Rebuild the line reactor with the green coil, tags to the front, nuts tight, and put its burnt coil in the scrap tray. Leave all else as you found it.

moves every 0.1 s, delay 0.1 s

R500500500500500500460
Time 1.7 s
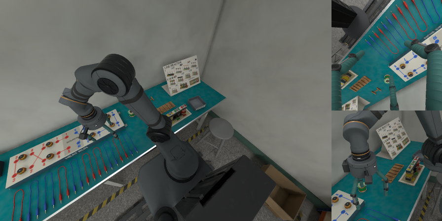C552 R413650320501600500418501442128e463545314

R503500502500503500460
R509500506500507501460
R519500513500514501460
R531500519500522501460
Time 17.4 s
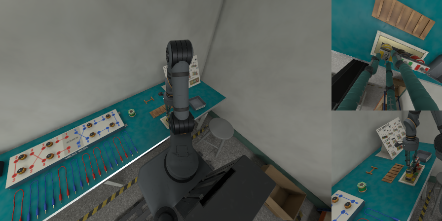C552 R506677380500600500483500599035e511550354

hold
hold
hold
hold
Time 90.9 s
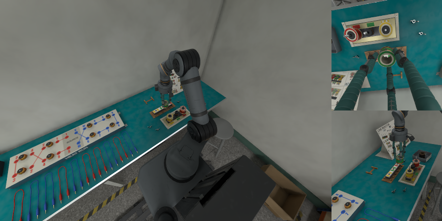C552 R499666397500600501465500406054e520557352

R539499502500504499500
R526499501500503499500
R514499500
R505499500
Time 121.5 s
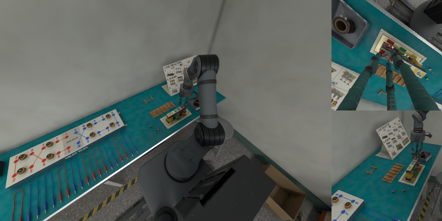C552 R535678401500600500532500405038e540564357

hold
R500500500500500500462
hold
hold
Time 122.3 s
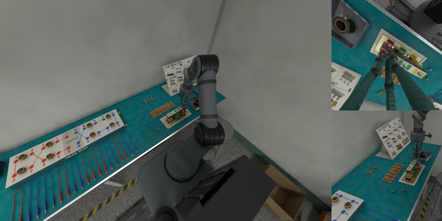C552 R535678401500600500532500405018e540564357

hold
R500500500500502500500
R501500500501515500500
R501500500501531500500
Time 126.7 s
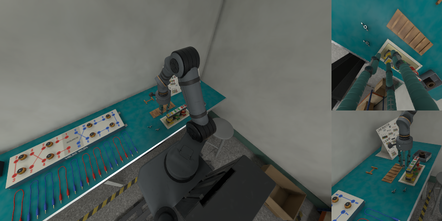C552 R491672377501600501459500591038e515553345

R455516475499504501500
R456522477500505501500
R462528480500505501500
R471535485499504501500
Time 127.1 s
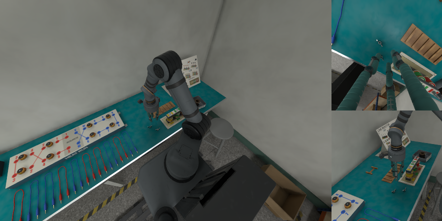C552 R472681366501600500466500594038e499556344

R481533491499503501500e477525506
R491524496500503501500e487520504
R499513499
R500506500
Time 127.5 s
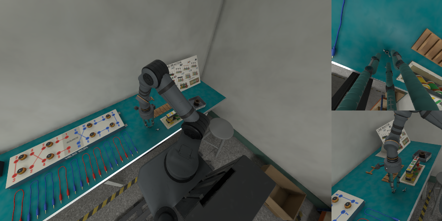C552 R465693362501600500470501595038e488566346

hold
hold
hold
R501500500
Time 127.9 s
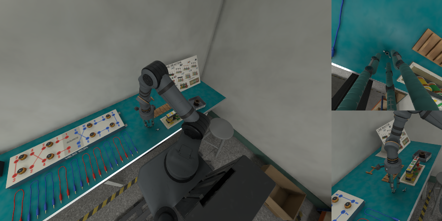C552 R465694362500600500470500595038e487567347

hold
hold
hold
R500507500
R500513500500501500500
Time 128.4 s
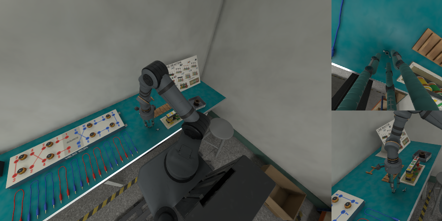C552 R465694362500600500470500595038e487567347

R500517501
R500517501
R500514500
R500510499
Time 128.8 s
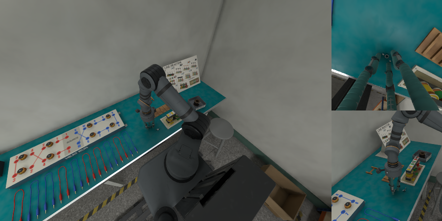C552 R466702363500600500471501596038e484572349

R500505499
R500502500
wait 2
R500499500500500500462
hold
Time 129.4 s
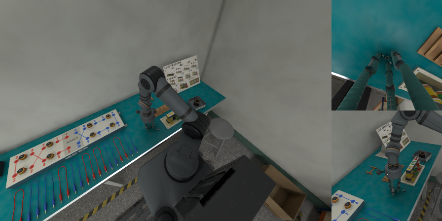C552 R465704362500600500471500596038e483575350

R500500500
hold
hold
hold
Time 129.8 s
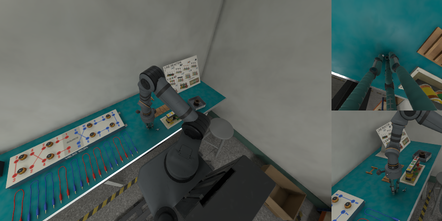C552 R465704362500600500471500596018e483574350

hold
hold
R500499500
R500495500
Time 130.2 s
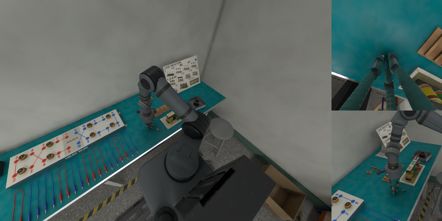C552 R465704362500600500471500596017e483574350

R501489500500498500500
R502478501500492500500
R506466503500484500500
R514459507500478499500
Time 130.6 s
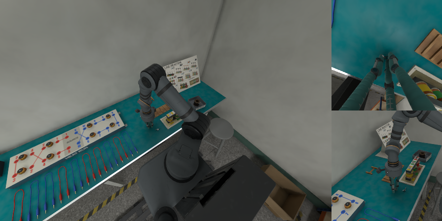C552 R466698363500600500466500594016e486570348

R523457511500475499500
R532462516500473499500
R539469520500473499500
R544477523500473499500
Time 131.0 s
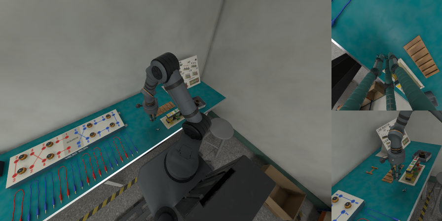C552 R475681367500600500435499576016e499557345

R546482525500473499500
R548487525500473499500
R549491525500473499500
R549495525500473499500
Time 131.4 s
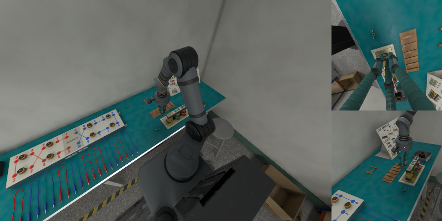C552 R494672378499600500410500544016e515553345

R548497525500473499500
R545500524501473499500
R541502522501476499500
R529506515501483499500
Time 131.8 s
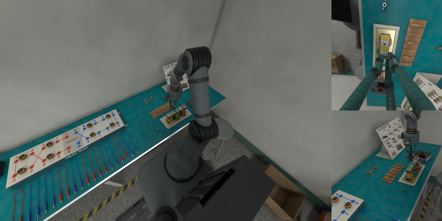C552 R515671388499600499400499505016e528554349

R515508508501489499500e508508505
R505506503e503506502
R501502501500498500500
R500500500500499500500
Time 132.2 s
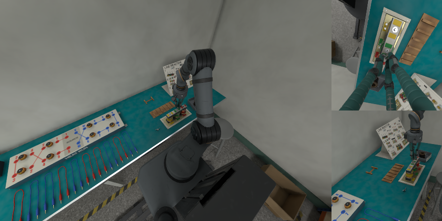C552 R523673393500600500401500487016e532557352

R500500500
hold
hold
hold
R496502495
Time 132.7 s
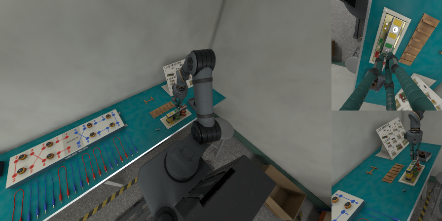C552 R523673393500600500401500486016e532557352

R493503491
R495503493
R498503498
R500504500
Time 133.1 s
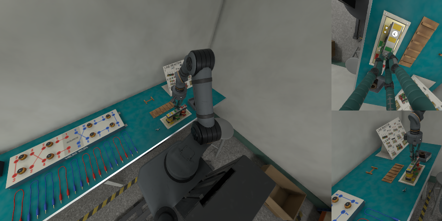C552 R521674390500600500401501486016e531557351

R500505501
R500505500
R500505500500503500500
R501504500500517500500
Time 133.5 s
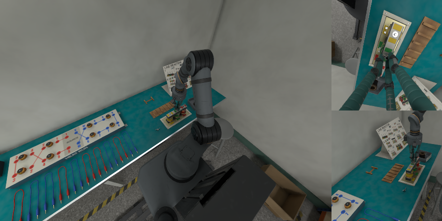C552 R521676390500600500401500486016e531558352

R501504500500533500500
R500502500501545500500
R500502500501552500500
R500502500500555500500
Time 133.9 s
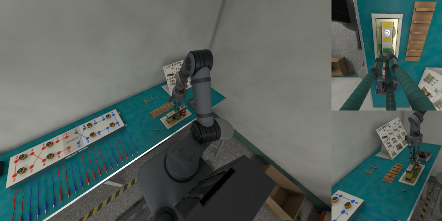C552 R521677390500600500404500529016e531558354

R500502500500555500500e500501499
R500501500500555500500
R500501500500555500500
R499499500500555500500
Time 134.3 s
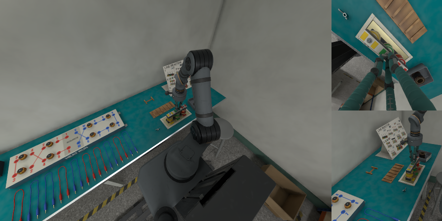C552 R521677390500600500456500590016e530558354

R499498500500554501500
R500497500500549501500
R500496500500541501500
R500496500500525501500
